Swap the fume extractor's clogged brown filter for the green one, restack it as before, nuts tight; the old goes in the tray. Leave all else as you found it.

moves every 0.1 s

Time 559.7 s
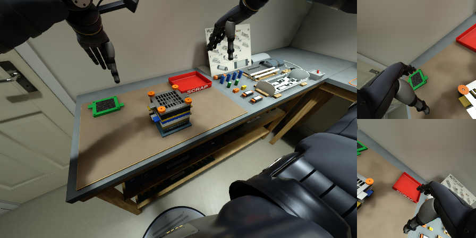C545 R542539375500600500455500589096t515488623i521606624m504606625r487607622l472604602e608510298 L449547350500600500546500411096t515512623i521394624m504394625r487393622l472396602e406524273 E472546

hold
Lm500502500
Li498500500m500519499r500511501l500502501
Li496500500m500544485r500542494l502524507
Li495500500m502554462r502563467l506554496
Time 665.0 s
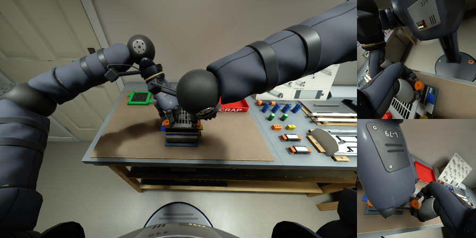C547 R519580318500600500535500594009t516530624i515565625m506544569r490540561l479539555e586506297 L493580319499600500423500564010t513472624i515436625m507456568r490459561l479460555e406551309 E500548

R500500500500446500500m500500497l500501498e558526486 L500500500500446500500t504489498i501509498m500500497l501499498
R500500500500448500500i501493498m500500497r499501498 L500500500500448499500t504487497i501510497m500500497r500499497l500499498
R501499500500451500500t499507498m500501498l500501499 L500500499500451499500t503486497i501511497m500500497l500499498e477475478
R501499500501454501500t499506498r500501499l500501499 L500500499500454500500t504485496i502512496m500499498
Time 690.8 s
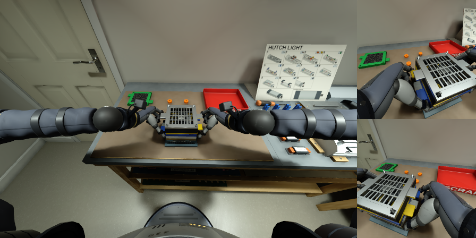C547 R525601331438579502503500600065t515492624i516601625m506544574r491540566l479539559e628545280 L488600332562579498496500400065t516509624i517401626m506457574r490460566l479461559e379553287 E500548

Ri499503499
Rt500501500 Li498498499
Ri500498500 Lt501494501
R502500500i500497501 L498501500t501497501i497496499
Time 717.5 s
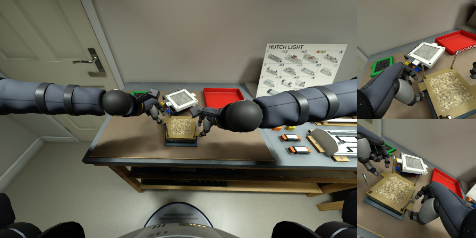C547 R525597324479598501502499600022t515521625i515572626m507544575r490540566l479539560e614533293 L485598340542591499498500400022t515479624i515427626m506456575r490459566l479461559e389535293 E500548

R498506500500501500500 L503505500500501500500
R497512500 L505511501e505503506
R497514500 L506513501500501500500e506504507
R498512500 L505511500e505505506
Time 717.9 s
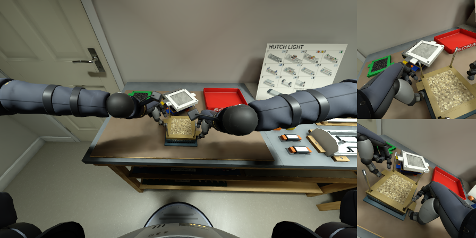C547 R524601324479598501503499600022t515521625i515572626m507544575r490540566l479539560e613535295 L487601340542591498497500400022t515479624i515427626m506456575r490459566l479461559e390536295 E500548

R499507499 L503506499
R499502499 L501502500
hold
R500500500
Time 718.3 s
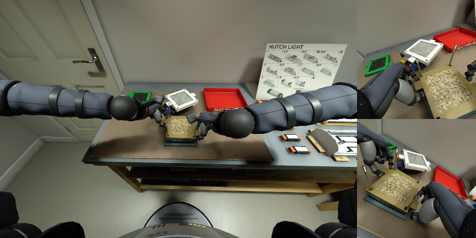C547 R524603324479598501503499600022t515521625i515572626m507544575r490540566l479539560e612536297 L488603340542591499497500400022t515479624i515427626m506456575r490459566l479461559e391537296 E500548

Rt500505500i500495500 Lt500496500i500506500
Rt500512500i500494500 Lt500491500i500510500
Rt500506500i500494500 Lt500494499i501506498m500500499r500500499
Rt500505500i500493500 Lt500498500i500504499r500501500
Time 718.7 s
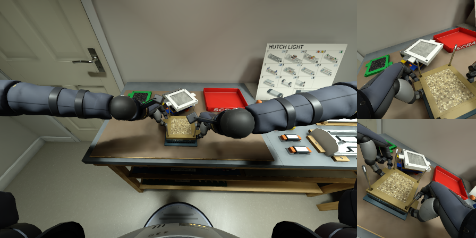C547 R524603324479598501503499600012t515528625i515567626m507544574r490540566l479539560e612536296 L488603340542591499497500400013t515473624i516434625m506456574r490459566l479461559e391537296 E500548

Rt500502499i500496499 Lt500499499i500505499
Rt501509497i501491497m500500498r500500498l500500498 Lt501492498i501510498m500500498r500500499l500500499
Rt501516495i502486495m500500497r500500497 Lt501486496i502515496m500500497r500500497l501500497
Rt501517495i502485495m500500497l501500497 Lt501484496i502515496m500500497
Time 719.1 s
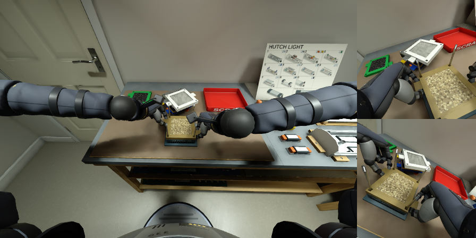C547 R524603324479598501503499600010t515529624i515565625m507544572r490540564l479539558e612536296 L488603340542591499497500400011t515473624i515437625m506456572r490460564l479461557e391537296 E500548

Rm500500497r500500497 Lm500500497r500500497l501499497
Rm500500497r500500497l501500497 Lm500500497r500500497
Rm500500497r500500497 Lm500500497r500500497l500500498
Rm500500497r500500497l500500498 Lm500500497r500500497l500500498
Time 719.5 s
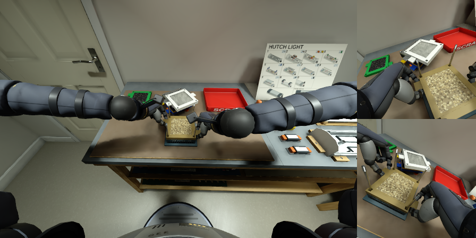C547 R524603324479598501503499600010t515529624i515565625m507544569r491540561l480539555e612536296 L488603340542591499497500400011t515472624i515437625m507456568r490460560l479460554e391537296 E500548

Rm500500497r500500497l500500498
R500499500 L500499500m500500497r500499497l500499498
R500494500m500500497r499501498l500501498 L500494499
R500489500 L500489499
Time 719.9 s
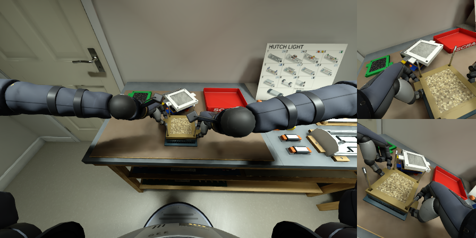C547 R524601324479598501503500600010t515529624i515565625m507544565r490540558l479540552e612536296 L488601340542591499497500400011t515472624i515437625m507456565r491459557l479459552e391536296 E500548

R500484499 L500484499m500499498r499499499l500499499
R500480499t502516496m500501498r500501499l500501499e500485494 L500480500
R500478500 L500478500
R500478500 L500478500r500499499
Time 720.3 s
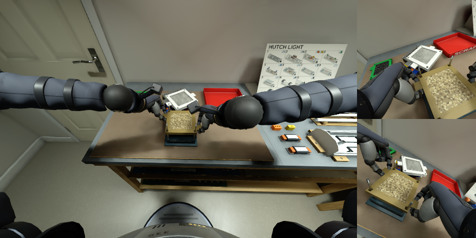C547 R524593324479598501503499600010t515529624i515565625m507545563r490541557l478541551e613530294 L488593340542591499497500400011t515472624i515437625m507455563r490459557l478459551e390532294 E500548

R501479500r500501499 L500478500e501486494
R500478500 L500478500e500486493
R500478500 L500478500e500488494
R500478500 L500478500e500489494
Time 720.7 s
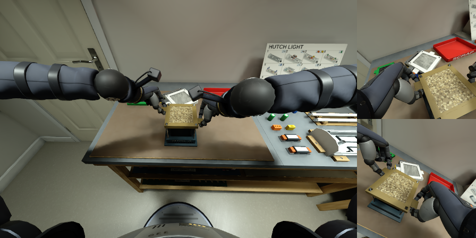C547 R524583324479598501503499600010t515529624i515565625m507545563r490542556l478541551e613526291 L488583340542591499497500400011t515472624i515437625m507455563r490458556l478459551e390527291 E500548

R500478500 L500478500
R501478500 L501478500
R508478501 L507478500
R516480502 L516480501
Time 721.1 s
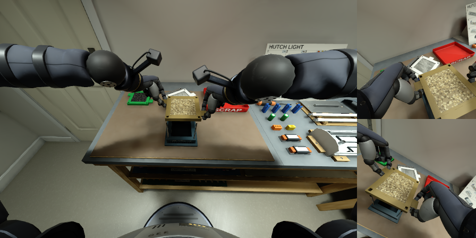C547 R526573324479598501503499600010t515529624i515565625m507545563r490542556l478541551e616522287 L490574340542591499497500400012t515472624i515437625m507455563r490458556l478459551e392522290 E500548

R526488503 L526488503
R534496505e525512474 L533495504500499500500e529487517
R537500506 L536500504e533487519
R536500506500500499500 L536500505e534491518
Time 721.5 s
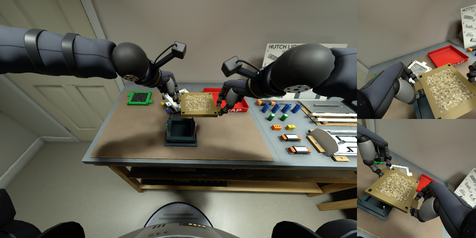C547 R540572326478598501503500600010t515529624i515565625m507545563r490542556l478541551e625528276 L504572342542591499498500400011t515472624i515437625m507455563r490458556l478459551e403517297 E500548

R535502507 L534502507e533496518
R534503511 L533503510e533498517
R531505515500499500500 L531505514
R529508519 L529508518500499500500
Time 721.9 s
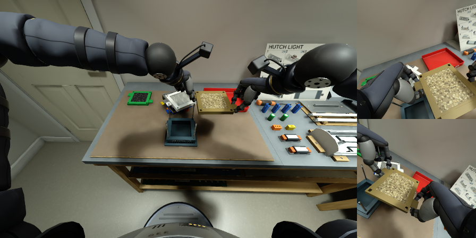C547 R555574331479598500502500600010t515529624i515565625m507545563r490542556l478541551e633536265 L518574347542591499498500400011t515472624i515437625m507455563r490458556l478459551e418515304 E500548

R525511523 L525510522
R522512526 L521512525
R518513528 L517514527
R516513528 L516514528e522511510
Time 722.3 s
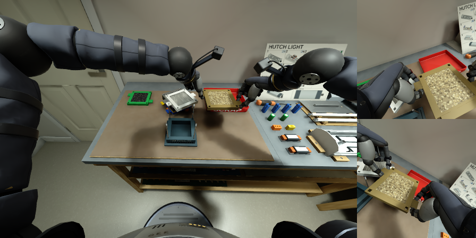C547 R564578341479598500502500600010t515529624i515565625m507545563r490542556l478541551e635540264 L527578356542591499499499400011t515472624i515437625m507455563r490458556l478459551e429521310 E500548

R516513529 L516513528
R517513529501499500500 L516513528501499500500
R516514528 L515514528
R515514528e495499511 L515514528
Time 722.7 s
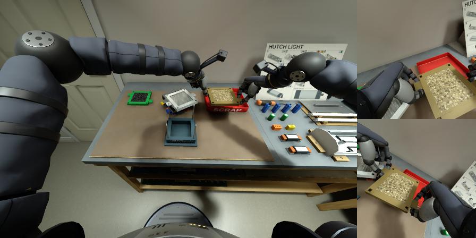C547 R572585355479598500500500600010t515529624i515565625m507545563r490542556l478541551e633542268 L535585370542591499499500400011t515472624i515437625m507455563r490458556l478459551e439527314 E500548

R515514529 L515514528500499499500
R516513529 L515514528
R516514529500500500500 L516514528
R516514529 L517513528
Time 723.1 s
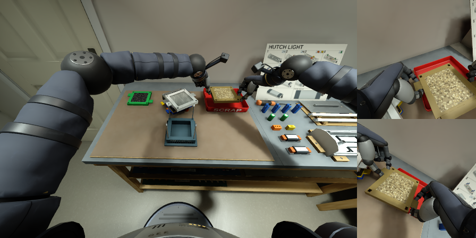C547 R579592368479598500500500600010t514529624i515565625m507545563r490542556l478541551e631543274 L542592383542591499500499400011t515472624i515437625m507455563r490458556l478459551e451536317 E500548

R516513528 L517513528e529532502
R515513527 L516512527e533536501
R512512524 L514513524e534533497
R510512519 L511513520e533524494
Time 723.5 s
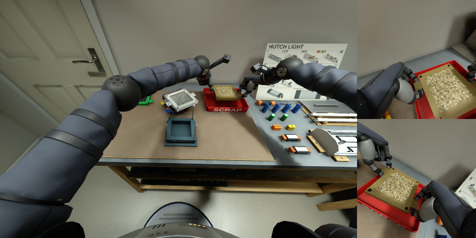C547 R586597379479598500500500600010t514529624i515565625m507545563r490542556l478541551e627545280 L549598394542591499500499400011t515472624i515437625m507455563r490458556l478459551e465550317 E500548

R507512512 L507513512e524517495
R504511507 L504511506
R501507503 L502506502
hold
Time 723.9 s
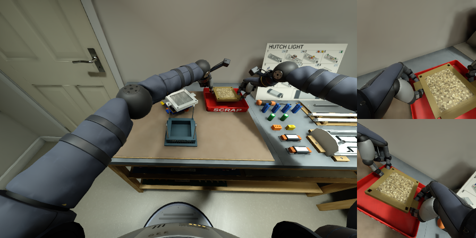C547 R587602382479598500500500600010t514529624i515565625m507545563r490542556l478541551e626547283 L550602397542591500500500400011t515472624i515437625m507455563r490458556l478459551e472555315 E500548

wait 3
L500500500
hold
R499500500 L500501499
R499506500 L499506500
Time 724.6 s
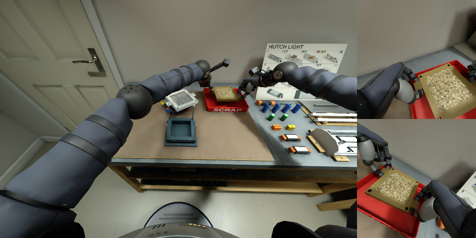C547 R587602382479598501500500600010t514529624i515565625m507545563r490542556l478541551e626547283 L550602397542591500500500400011t515472624i515436625m507455563r490458556l478459551e472555315 E500548

R498512500 L498512501
R498518500 L499517501500501500500
R498519499500501500500e499503502 L499520501
R499516499e499500501 L500516500
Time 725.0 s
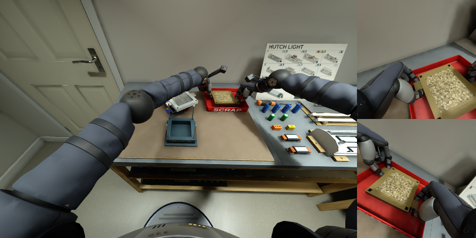C547 R587610382479598500501500600010t514529624i515565625m507545563r490542556l478541551e625549284 L550610398542591499499500400011t515472624i515437625m507455563r490458556l478459551e473560315 E500548

R499510500t502512497i502489497r500501500e499501501 L500510499t501489497i502511496r500499500
Rt501504499i501496499 L500504499t500496499i500504499
Rt500499500i500501500r500499500 Lt500501500i500499500r500501500
Rt500498500i500502500r500499500 Lt500502500i500498500r500501500
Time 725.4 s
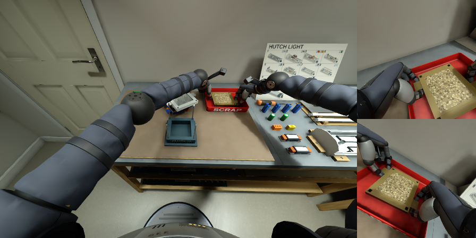C547 R587611382479598501501500600012t514528624i515566625m507545563r490542556l478541551e625549284 L550611397542591500499500400013t515473624i515435626m507455563r490458556l478459551e473561315 E500548

Rt500497500i500503500 Lt500503500i500497500
Rt500496500i500504500 Lt500504500i500497500
Rt501494500i500505500m500499505r500500503l500499501 Lt500505500i500494500m500501505r500500503l500501501
Rm500499506r500499504l500498505 Lm500502507r500501504l500502505
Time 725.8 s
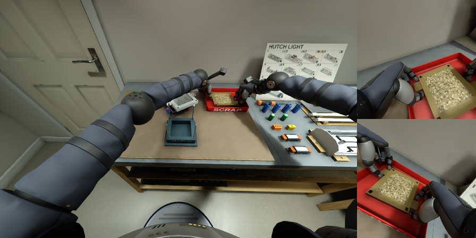C547 R586611382479598501501500600019t514523625i515571625m507545564r490542557l478541552e625549285 L550611397543591500499500400019t515477624i515431626m507456564r490458557l478459552e473561315 E500548

Rm499500506r500499507l500499504 Lm500502507r500501507l500501504
Rm499500506 Lm500500506
Rm500499505r500500504l500500502 Lr500500504l500500502
hold
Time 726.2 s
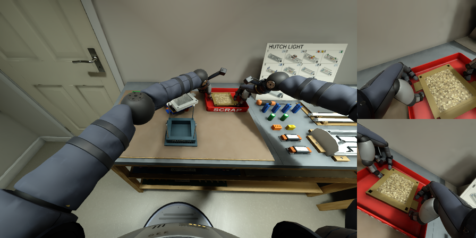C547 R587611382479598501501500600022t515521624i515573625m507543573r490541565l478540557e625549285 L550611397542591500499500400022t515479624i515427625m507457573r490459565l478460557e473561315 E500548

Rm500500502r500500502 Lm499499502r500500502
Rl501500502 Lm499499502l501500502
hold
R500499500 L499499500
R499490500l500500501 L494491500l500501501
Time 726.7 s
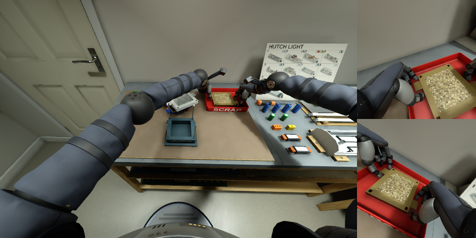C547 R587611382479598500501500600022t515521624i515573625m506543574r490540566l479540559e625549284 L549611397542591499499500400023t515479624i515427626m506456575r490460566l479460559e473561315 E500548

R497478500 L487482500
R487469500 L478475500m500501500
R476465500 L471472500500500501500
R467464501 L464471501e461480507
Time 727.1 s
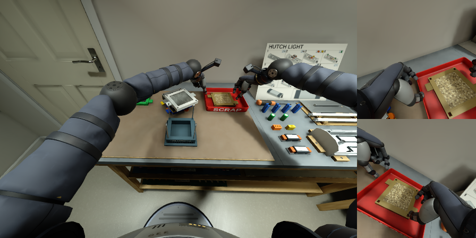C547 R580597383479598501501499600022t515521624i515573625m506543574r490540566l479540559e624545285 L539600398542591500500500400022t515479624i515427626m506457575r490460566l479461559e461555318 E500548

R462465501 L459471502500501502500e459480504
R458467501500500501500 L457472502e461481502
R456469501 L456474501499500502500
R453474501500500501500e479483517 L454479501499500502500
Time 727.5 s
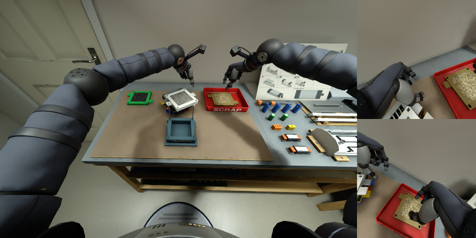C547 R561583383478598501501499600022t515521624i515573625m506543574r490540566l479540559e618537291 L520588399539592500499500400022t515479624i515427626m506457575r490460566l479461559e443546319 E500548

R451481501e476482518 L452484502500501502500
R449490501e473487520 L450490503500501502500
R447496501500500501500e471490520 L449495503499501502500
R447499502e469492520 L449499502499500502500
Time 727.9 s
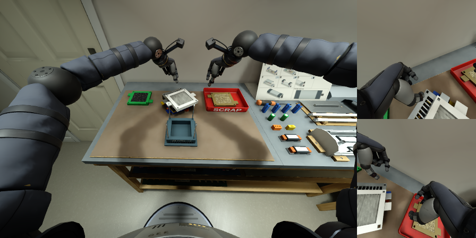C547 R538579384477597501502500600022t515521624i515573625m506543574r490540566l479540559e606531299 L498584400536593499498500400022t515479624i515427626m506457575r490460566l479461559e427544317 E500548

R447499502500501501500e466494520 L449500502500500502500
R446500501e464495519 L449500502500501502500
R447500501500500501500e462496518 L449500502500501502500
R447501501e461497516 L449500502500500502500
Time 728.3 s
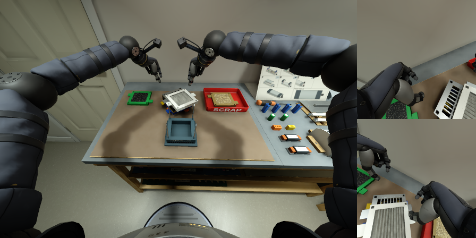C547 R515579385476597500502500600022t515521624i515573625m506543574r490540566l479540559e590529308 L475585401533594499498500400022t515479624i515427626m506457575r490460566l479461559e413545312 E500548

R448503501500500501500e459498514 L449502502500500503500
R448508501 L450505502
R450515501500501501500 L451509502500500502500
R453523501 L452515502500500502500
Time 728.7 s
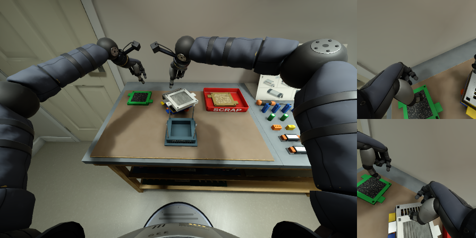C547 R492584386475597500503500600022t515521624i515573625m506543574r490540566l479540559e572530314 L453587402530595500498500400022t515479624i515427626m506457575r490460566l479461559e402548307 E500548

R456529501 L454521502500500502500
R458532501501500501500e461517506 L456524502500500502500e486510492
R460532501 L459525502500501502500
R465530501e468528503 L464525501500501502500
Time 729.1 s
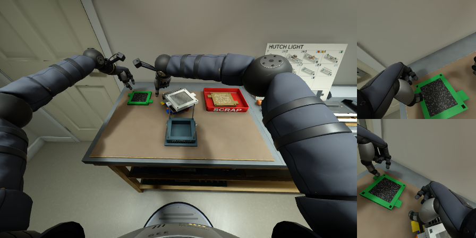C547 R474598387475597501503500600022t515521624i515573625m506543574r490540566l479540559e554538317 L434598403528596499497500400022t515479624i515427626m506457575r490460566l478461559e396553303 E500548

R471527500500501501500e475533502 L471524501500500502500
R481523500e483529501 L482521501
R489517501e489523500 L492516501
R495509500 L497509500
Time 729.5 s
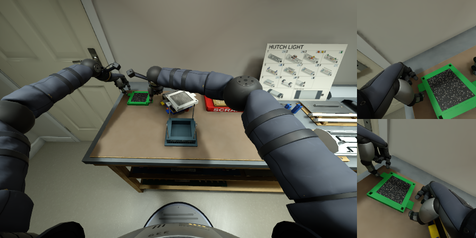C547 R466607387474597501504500600022t515521624i515573625m506543574r490540566l479540559e546551318 L426607403526596499497500400022t515479624i515427626m506457575r490460566l479461559e394558301 E500548

hold
hold
R501499500
hold
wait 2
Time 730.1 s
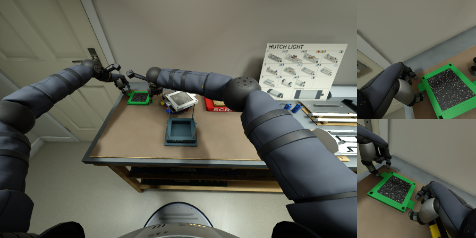C547 R466607387474597501504500600022t515521624i515573625m506543574r490540566l479540559e545552318 L426607403526597499497500400022t515479624i515427626m506457575r490460566l479461559e394558302 E500548

R497505501e498509499 L501506500
R494511501e494517499 L501512500e501502500
R494515501e493517499 L502514501e502505500
R496513501e496513498 L502511501
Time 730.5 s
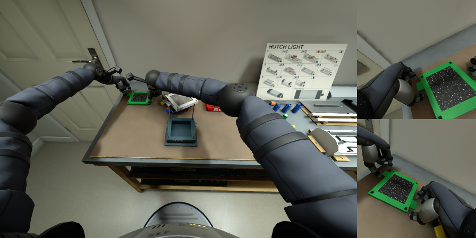C547 R464611388474597501504500600022t515521624i515573625m506543574r490540566l479540559e543557317 L427611404526596499497500400022t515479624i515427626m506457575r490460566l479461559e395559302 E500548

R498507500e497508499 L502507500
Re501506499
hold
hold
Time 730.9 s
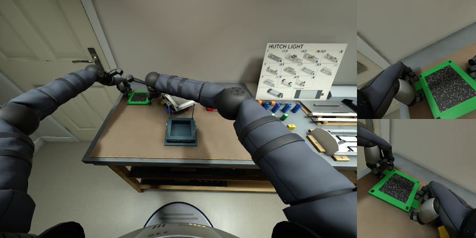C547 R463612388474597501503500600022t515521624i515573625m506543574r490540566l479540559e542559318 L427612404526597499497500400022t515479624i515427625m506457575r490460566l479461559e395560302 E500548

hold
Rt500508500i500492500 Lt500493501i500509500
Rt500502500i500498500 Lt500489501i500511500
Rt501508499i501493499m500500499r500500499l500500499 Lt500489500i500506500
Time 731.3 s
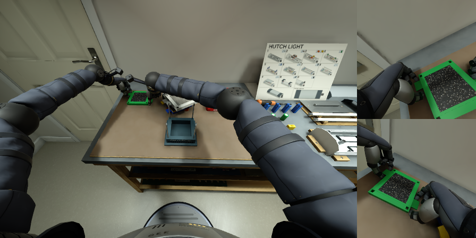C547 R463612388474597501503500600019t515523625i515569626m506543574r490540566l479540559e542559318 L427612404526597499497500400018t515478625i515432626m506457574r490460566l479461559e395560302 E500548

Rt501514497i501488497m500500497r500500497l500500497 Lt500493500i500505500
Rt502518496i502485496l501500497 Lt500495498i500506498
Rt501512497i501490497m500500497r500500497 Lt501490497i502512497m500500498r500500498l500499498
Rt501513497i502490497m500500497r500500497l501501498 Lt501484495i503517495m500500497r500500497l501500497
